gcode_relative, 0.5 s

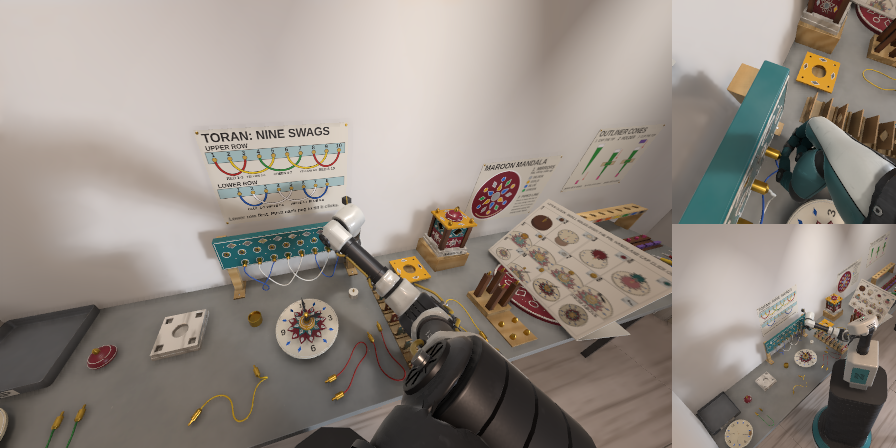R 469 -507 160, 56 21 -80, -44 -74 -50, 0, tips 17 42 106, 19 50 108, 7 45 63, -10 43 56, -22 41 51. Base. Head -45 35. Camera 54 -67 717, 58 -58 -58, -71 -71 0

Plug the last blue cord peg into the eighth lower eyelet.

G91 G1 X-5.5 Y2.1 Z-0.4
M100 (thumb) -1.5 -18.3 6.7
M100 (index) -3.8 20.9 7.1
M100 (middle) -0.5 -0.3 5.9
M100 (ring) -0.4 -2.3 5.8
M100 (little) 0.6 -2.0 4.0
